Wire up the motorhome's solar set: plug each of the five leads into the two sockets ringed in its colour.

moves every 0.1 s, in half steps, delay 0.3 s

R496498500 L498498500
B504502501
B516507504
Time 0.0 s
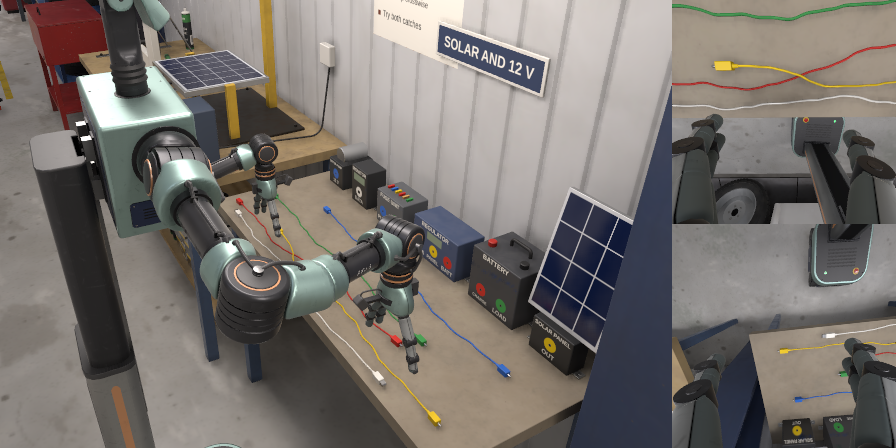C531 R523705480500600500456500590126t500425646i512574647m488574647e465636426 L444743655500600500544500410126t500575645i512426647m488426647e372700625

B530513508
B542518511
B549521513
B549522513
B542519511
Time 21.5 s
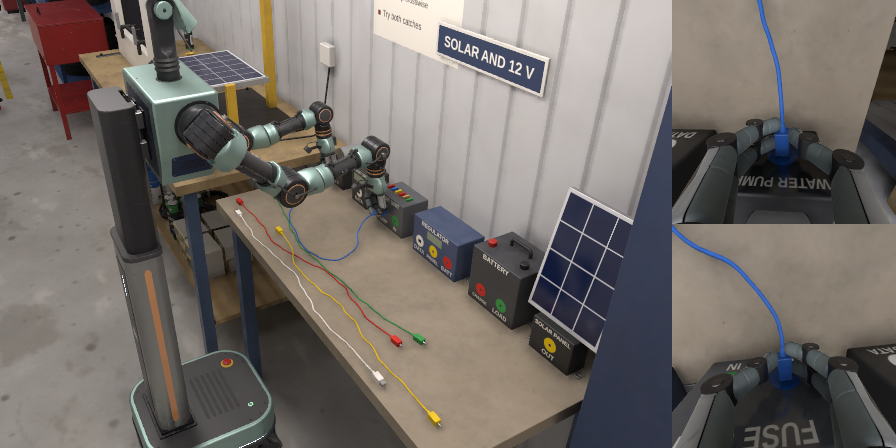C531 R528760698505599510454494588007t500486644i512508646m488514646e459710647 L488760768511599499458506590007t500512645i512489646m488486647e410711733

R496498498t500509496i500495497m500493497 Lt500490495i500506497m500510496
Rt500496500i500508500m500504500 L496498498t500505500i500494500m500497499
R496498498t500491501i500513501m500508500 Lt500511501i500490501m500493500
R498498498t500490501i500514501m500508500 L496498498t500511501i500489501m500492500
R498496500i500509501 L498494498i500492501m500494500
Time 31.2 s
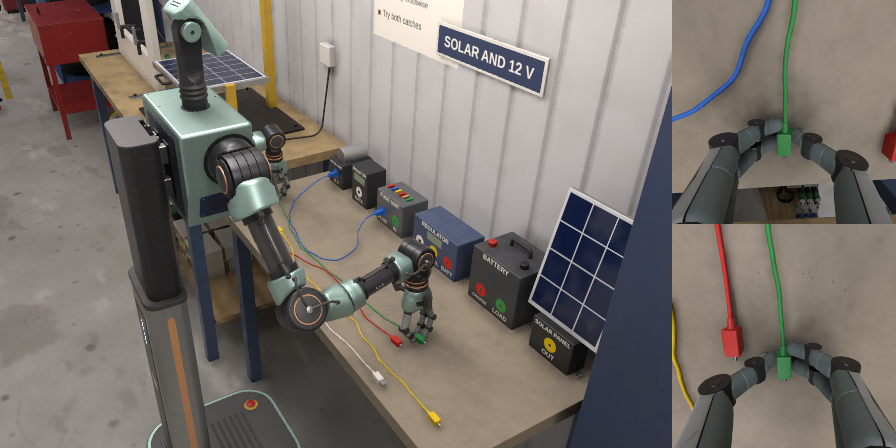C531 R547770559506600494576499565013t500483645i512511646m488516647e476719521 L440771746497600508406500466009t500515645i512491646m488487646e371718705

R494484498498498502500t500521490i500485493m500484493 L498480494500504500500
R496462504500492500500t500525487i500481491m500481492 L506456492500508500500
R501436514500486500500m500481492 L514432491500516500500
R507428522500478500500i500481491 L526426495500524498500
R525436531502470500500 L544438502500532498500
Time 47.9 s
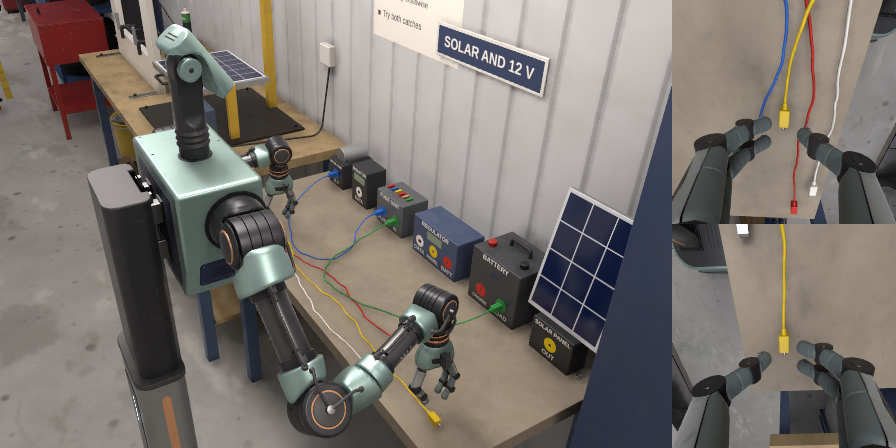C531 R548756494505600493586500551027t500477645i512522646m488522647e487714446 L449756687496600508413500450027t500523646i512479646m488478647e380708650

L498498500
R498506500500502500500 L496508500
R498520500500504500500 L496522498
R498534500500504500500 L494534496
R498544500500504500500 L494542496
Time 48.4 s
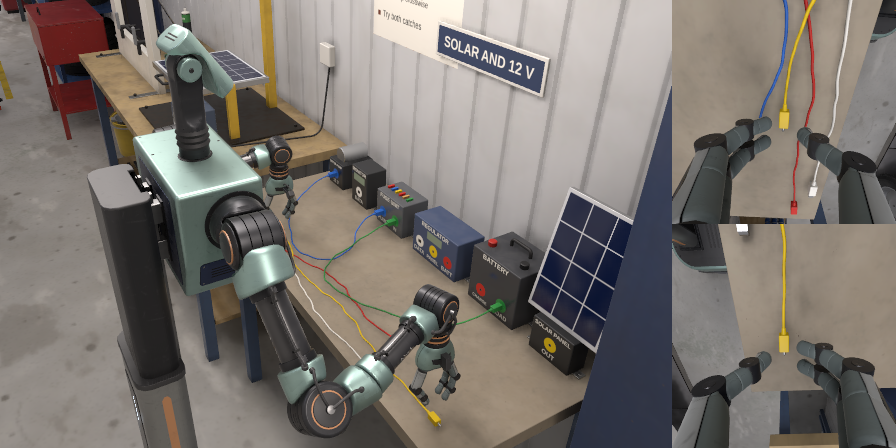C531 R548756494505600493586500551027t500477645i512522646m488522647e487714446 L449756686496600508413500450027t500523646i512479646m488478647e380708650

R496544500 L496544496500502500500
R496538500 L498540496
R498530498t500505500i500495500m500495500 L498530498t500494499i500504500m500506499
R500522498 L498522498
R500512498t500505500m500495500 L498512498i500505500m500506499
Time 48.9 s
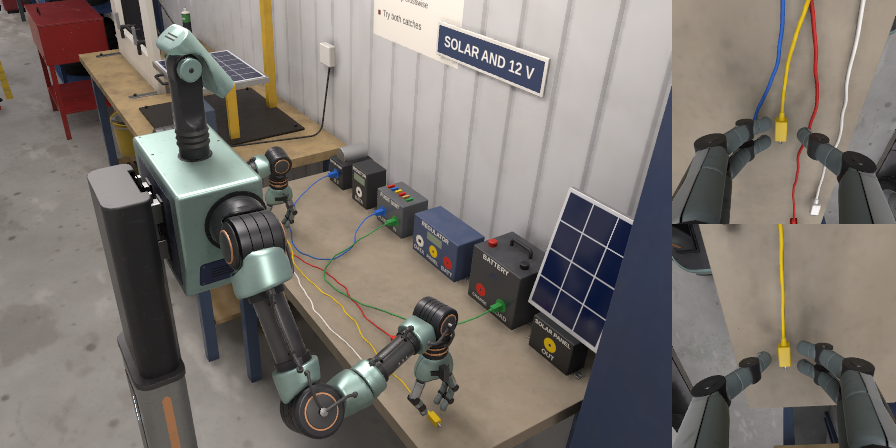C531 R548766494504600492588500548027t500477645i512522646m488522647e483719450 L449766686496600507413500450027t500523646i512479646m488478647e380712645

Rt500505500i500496500m500495500 Lt500495500i500504500m500505500
Rt500505500i500496501m500495500 Lt500496500m500504500
Rt500505500m500495500 Lt500496500i500504500m500504500
Rt500503500i500496501m500497500 Lt500501500m500499500
Rt500500499i500495500m500500499 Li500504501
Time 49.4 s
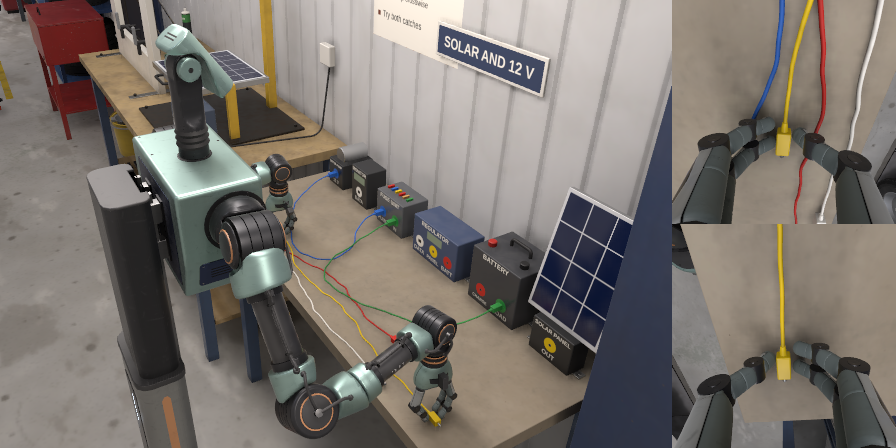C531 R548770494504600493588500548017t500483645i512518646m488517647e481720452 L449770686496600508413501451016t500517645i512483646m488484646e381714643

Rt500499499i500495500
Ri500495500 Li500503501
Ri500495500m500499500 Li500504500m500501500
Li500505500
Ri500499500m500500501
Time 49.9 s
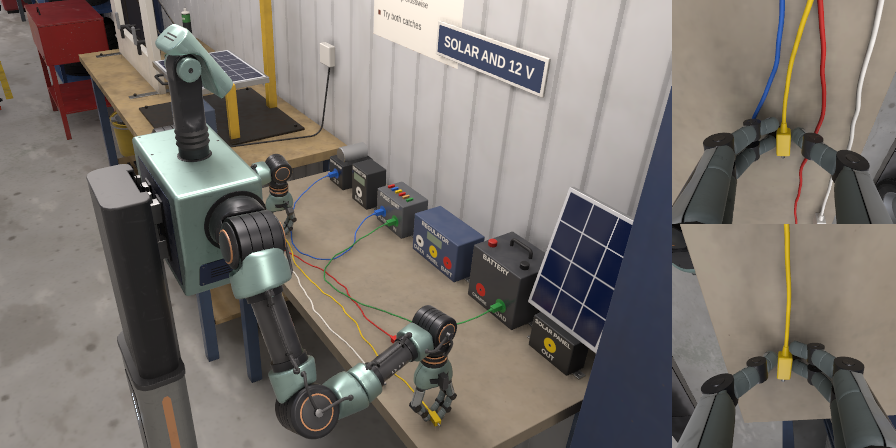C531 R548770494505600493588499548012t500485645i512513646m488515647e481720452 L449770686496600508413501451014t500517645i512487646m488484647e381714643

Rt500509497i500494498m500493498 Li500504501
Rt500519492i500487495m500486494 Li500499501
Rt500525486i500482491m500480490 Lt500490496i500506497m500508497
Rt500524487i500481491m500480490 Lt500480491i500513494m500515494
R494494498m500480491 L496496496t500475487i500518491m500520491
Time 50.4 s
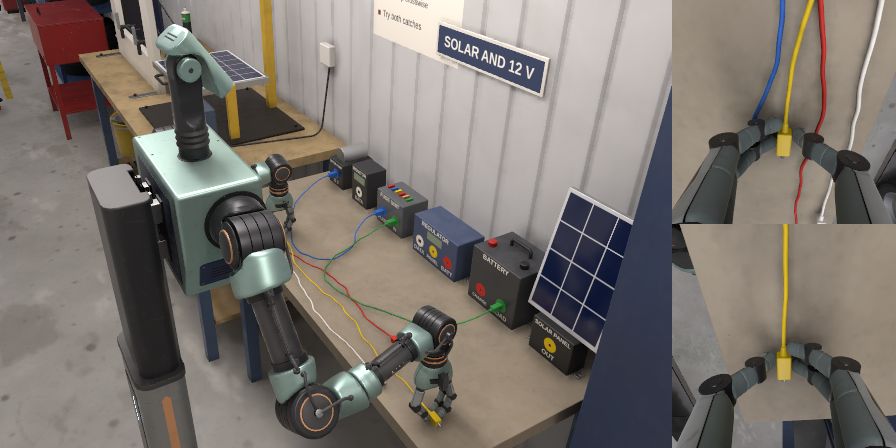C531 R548770494505600493588499548011t500484645i512511646m488515647e481720452 L449770686496600508413501451012t500517645i512491646m488485647e381714643

R494478500500496500500 L498480494500504502500
R498454506500490500500 L504456494500510500500t500477488i500518491
R504432508500482500500 L510436492500514500500
R521428515500476500500 L524432495500520500500
R541438524502468500500 L544436502500530498500
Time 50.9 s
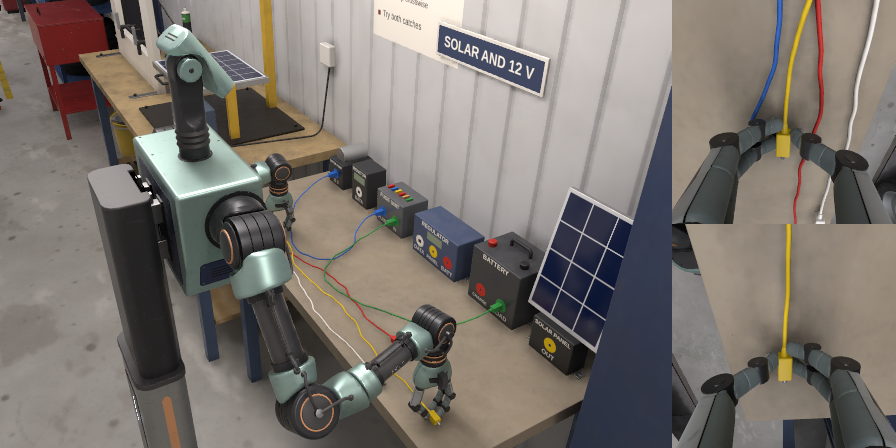C531 R547769494504600493587500549007t500487644i512510646m488514646e482720451 L449769685496600508413500452007t500514644i512491646m488487646e381714644

R559460534502464500500 L560454510498534498500
R574480539502464500500 L571476517498534498500
R578492545502464500500 L575490521500534498500
R578496549502462498500 L577494523500536498500
R568498551502464498500 L573496519500536498500
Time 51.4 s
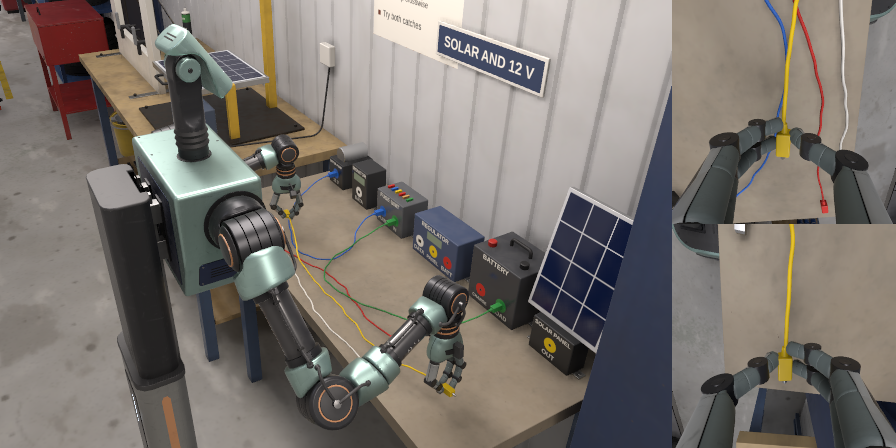C531 R556753500506600495573499569007t500487644i512510646m488514646e492718457 L458753685499600508404501472007t500514644i512491646m488487646e389713647

R562498554500464498500 L571498515502536498500
R550498550500464498500 L563498511502534498500
R542498546502462498500 L556496506500534498500
R532498541502462498500 L550496498500536498500
R525498535502464498500 L544498490502536498500
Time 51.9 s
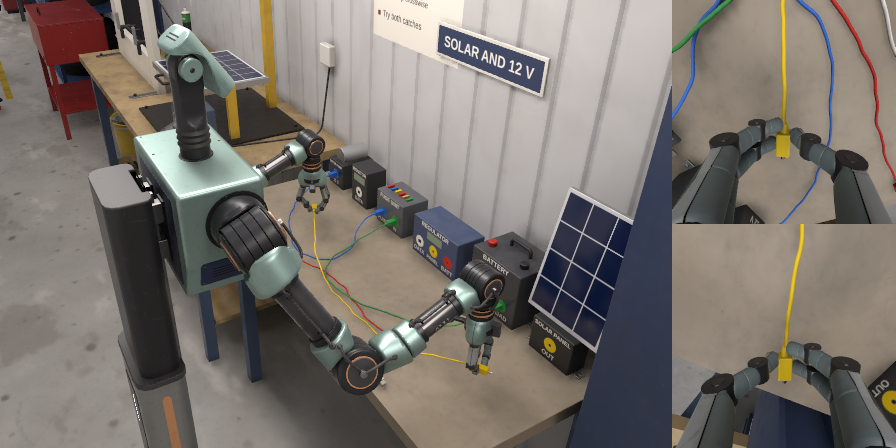C531 R576752514507600499545498589007t500487644i512510646m488514646e504718480 L479753691503600507400502505007t500514644i512491646m488487646e414715644

R517498531504464498500 L537498486502534498500
R511498528504464498500 L533498483500534498500
R507496526502464498500 L529498479500534498500
R503498522502464498500 L527496475500534498500
R499498520502464498500 L523498473500534498500
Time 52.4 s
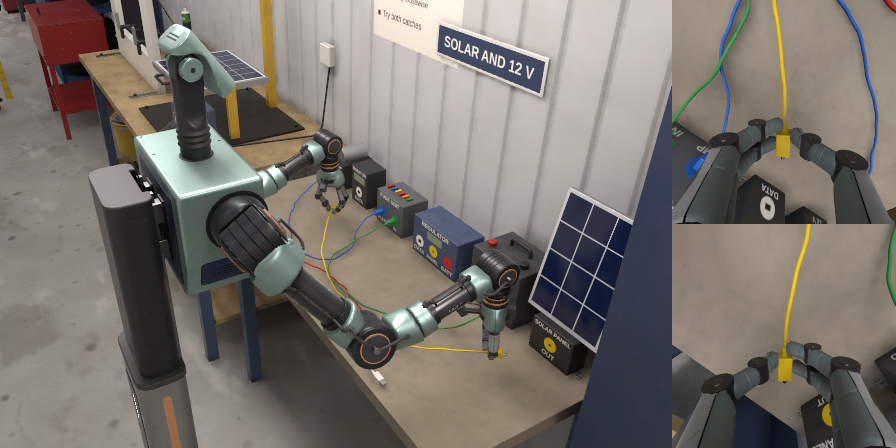C531 R585752525507600503512496599007t500487644i512510646m488514646e510714492 L493752690506600505407503538007t500514644i512491646m488487646e427712641

R495498516502468500500 L517498473500530498500
R494498512502474500500 L511498478500524498500
R492498508500482500500 L507498482498518498500
R494498504500488500500 L504498488498512500500
L502498496500504500500
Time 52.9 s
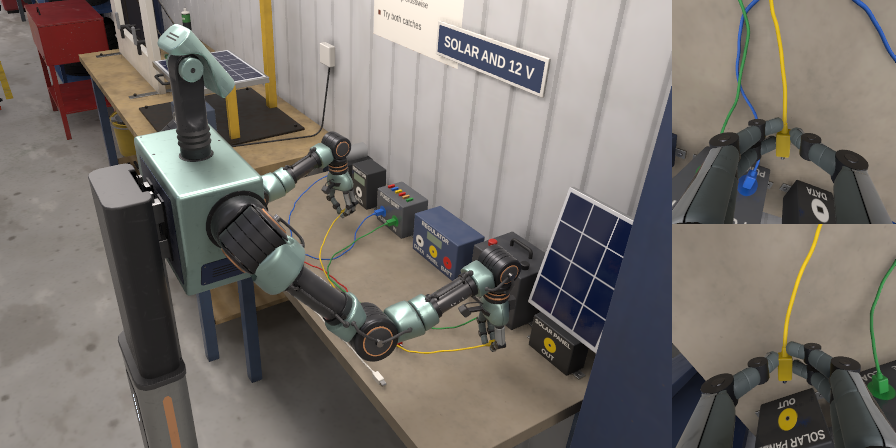C531 R587752531507600507478494597007t500487644i512510646m488514646e511713496 L500752684509600503424505565007t500514644i512491646m488487646e432712638

hold
hold
hold
B503497500
B511489500
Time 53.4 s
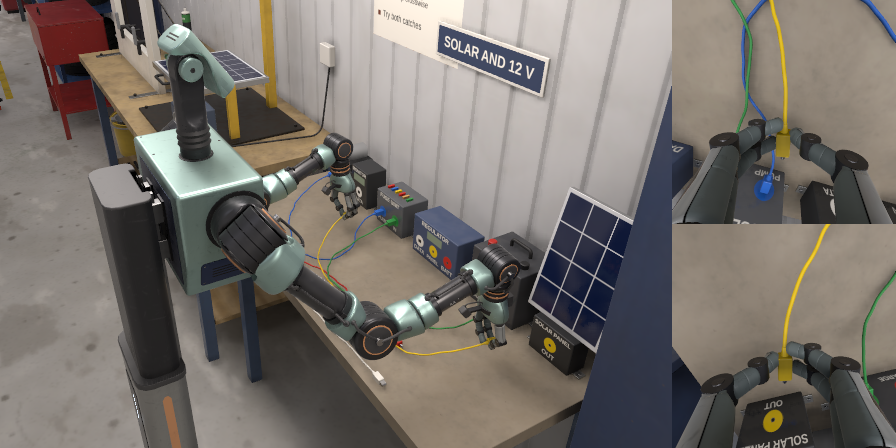C531 R586752533506600508469494595007t500487644i512510646m488514646e511713497 L502753682509600501430506571007t500514644i512491646m488487646e433713636

L500498498 B523478500
R508504496 B532469500
B536465499
B536465499
B529471500
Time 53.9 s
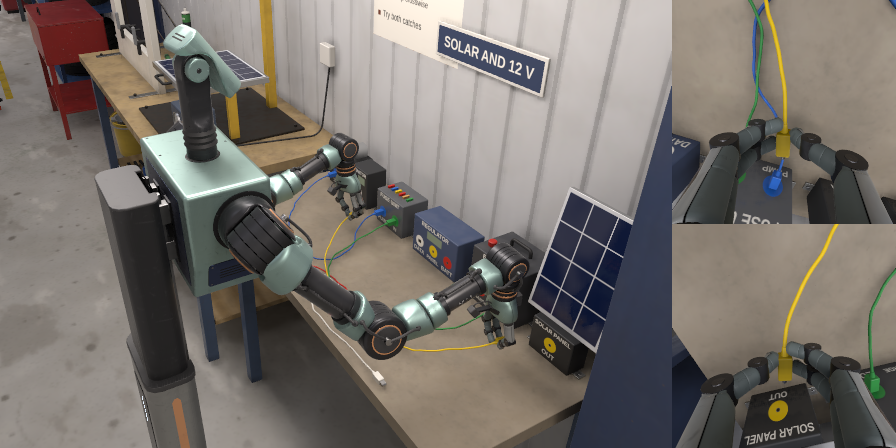C531 R593751531507599508469495595007t500487644i512510646m488514646e518713495 L509752680510599501430506571007t500514644i512491646m488487646e439713635

B519481500
hold
hold
hold
hold
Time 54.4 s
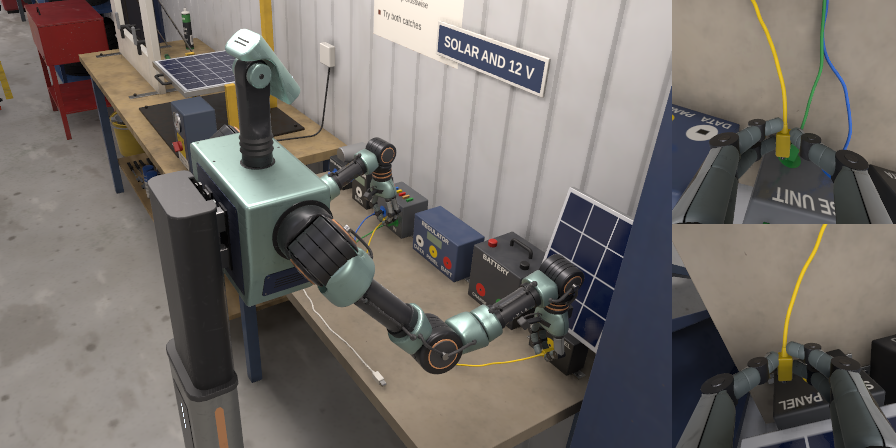C531 R617753524505600508469494595007t500487644i512510646m488514646e540713488 L533753673509600502430505571007t500514644i512491646m488487646e462713628

hold
hold
hold
hold
hold
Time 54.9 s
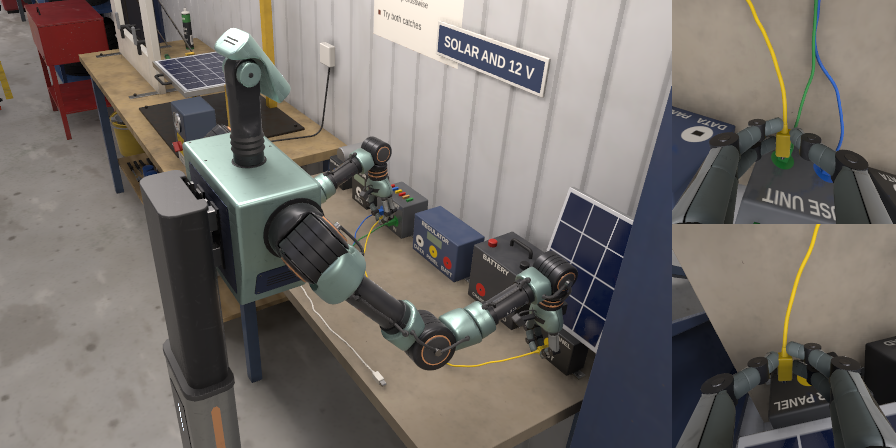C531 R614752525506600508469494595007t500487644i512510646m488514646e540713489 L531753674509600501430506571007t500514644i512491646m488487646e461713629

hold
hold
hold
R498498502500496500500 L511498478500504500500
R494498506500492500500 L522496455500508500500
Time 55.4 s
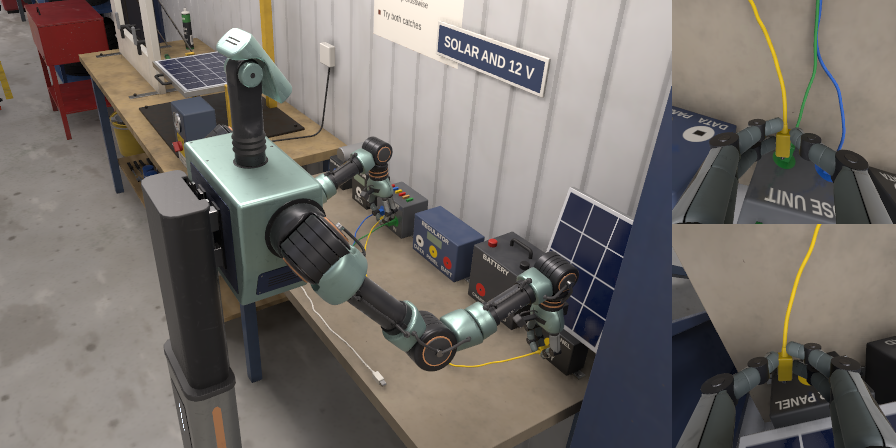C531 R614752525506600508469494595007t500487644i512510646m488514646e540713489 L531752674509600501430506571007t500514644i512491646m488487646e462713629

R492498508500488500500 L533496435500510500500
R492500510502486500500 L541498420500514500500
R492502512502482500500 L548498412500516500500
R492506512500482500500 L548498412500514500500
R495508514500482500500 L548496410498514498500
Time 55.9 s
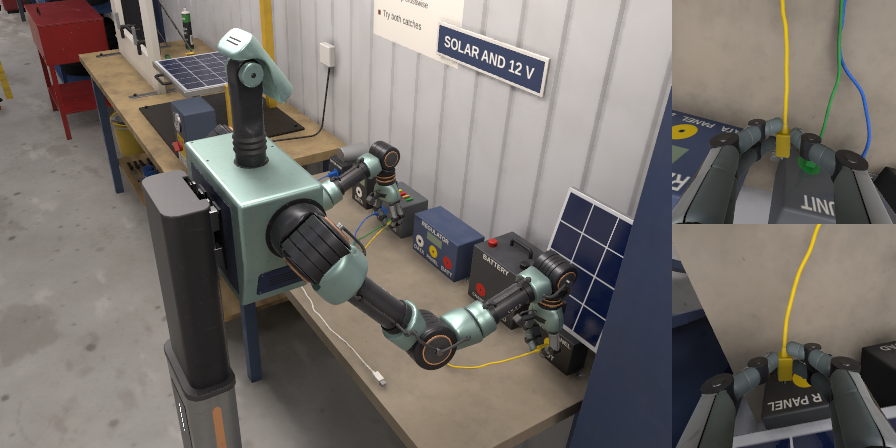C531 R614752526505600508463494593007t500487644i512510646m488514646e540713490 L537752663509600501435506576007t500514644i512491646m488487646e465714623

R495512516500484500500 L546500412498516498500
R497518514500488500500 L545512428500514500500
R500524510502492500500 L540526446500510500500
R502522506 L527534471
R502516504500498500500 L512532494
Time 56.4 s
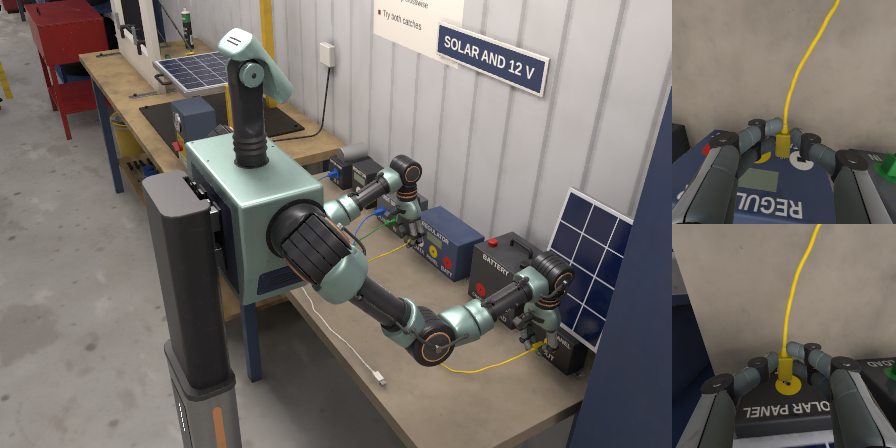C531 R613755531503599510448493585007t500487644i512510646m488514646e539713492 L550753639510600499447507584007t500514644i512491646m488487646e475716606

L502520502
hold
R498498500500500498500
R498498498 L498496500
L498498500500502500500
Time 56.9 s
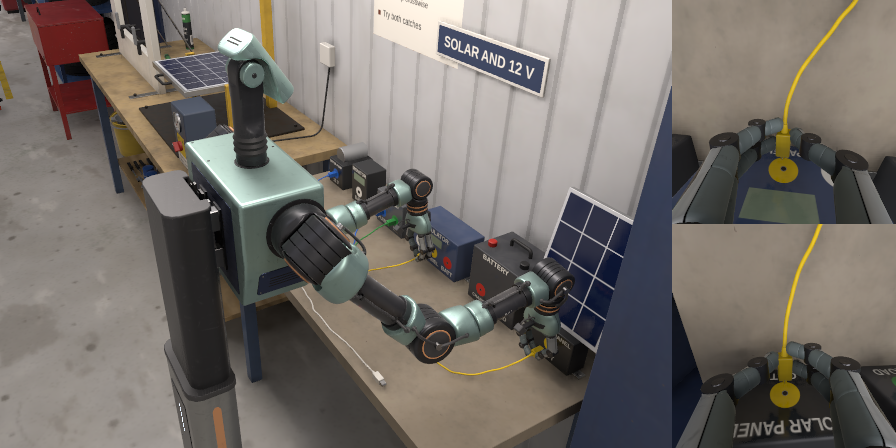C531 R614760532503599510446493584007t500487644i512510646m488514646e539712494 L556760634510600498449506586007t500514644i512491646m488487646e479714601

hold
hold
hold
hold
hold
R496496500
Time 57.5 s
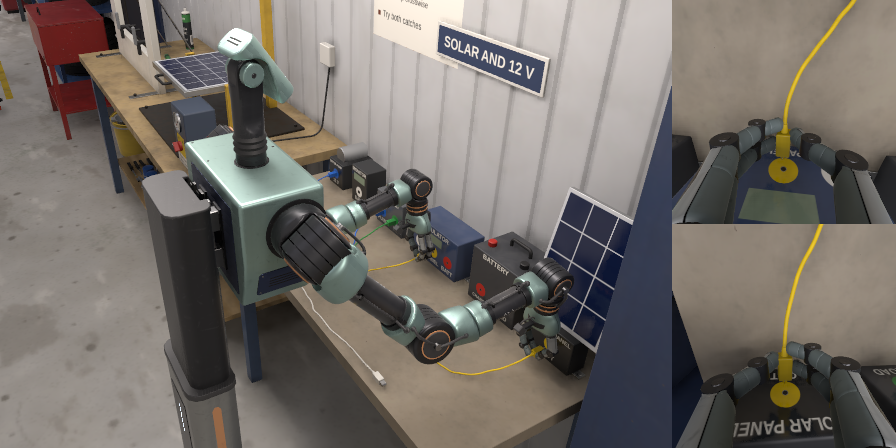C531 R614760532503599510446493584007t500487644i512510646m488514646e539713494 L556760634510600498450507586007t500514644i512491646m488487646e479714601

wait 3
R504498504 L504496504
R510498508 L508496508
R510498510 L510496510
R510498510 L508498510
R508498508 L508498508
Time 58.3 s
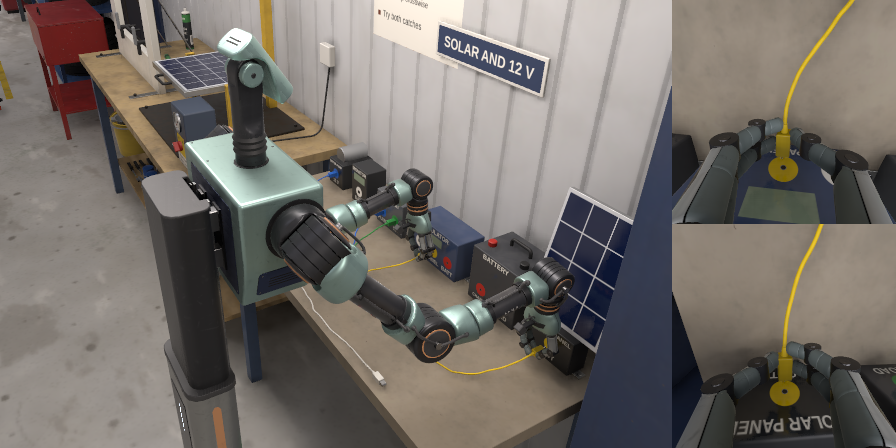C531 R615760532503599510446493584007t500487644i512510646m488514646e539712494 L557760635510600498450506586007t500514644i512491646m488487646e479714602

R508496506 L510498506
R508496506 L508498506
R510496506 L508496506
L508496506
R506498506500500500500
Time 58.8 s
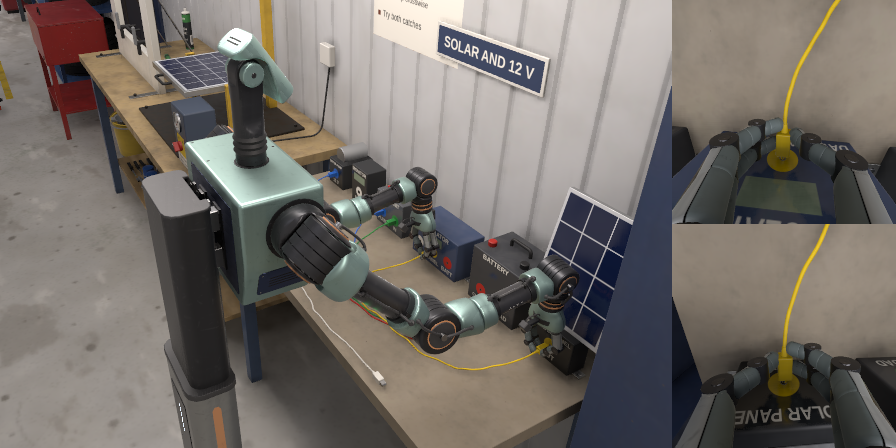C531 R618760534503599510446493584007t500487644i512510646m488514646e542709497 L560760637509600498450506586007t500514644i512491646m488487646e482710604

hold
hold
R508496508 L510498508
R514496509 L516498509
R518498511 L518496511
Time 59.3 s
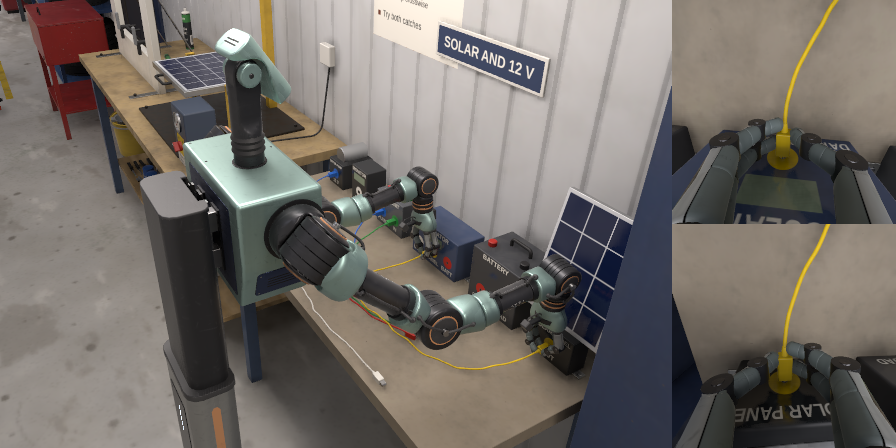C531 R618760535502600510446493584007t500487644i512510646m488514646e544707498 L560760637509600498450506586007t500514644i512491646m488487646e483709605

R521498513 L521496513
R519498513 L525496515
R521498513 L525496515
L520498511
L520496511
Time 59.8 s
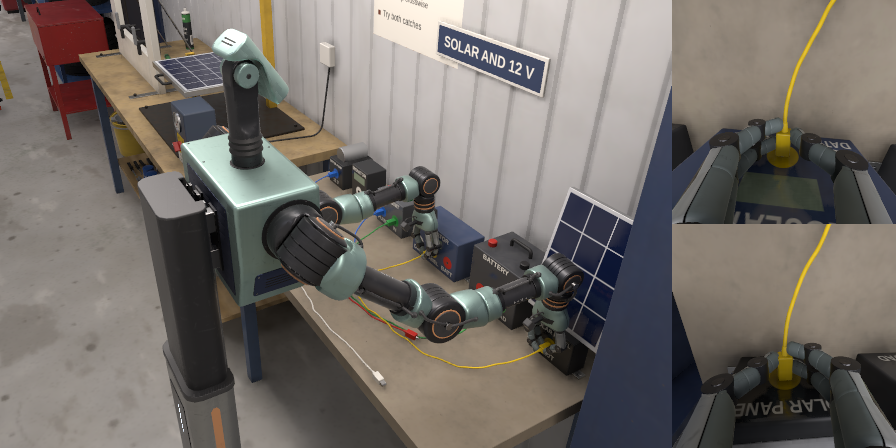C531 R620760535502600509446493584007t500487644i512510646m488514646e546704500 L561760638509600498450506586007t500514644i512492645m488487646e485707606

hold
hold
R512498510 L512496508
R506498506 L506496504
R500500502 L500496500
R494498498 L496496496
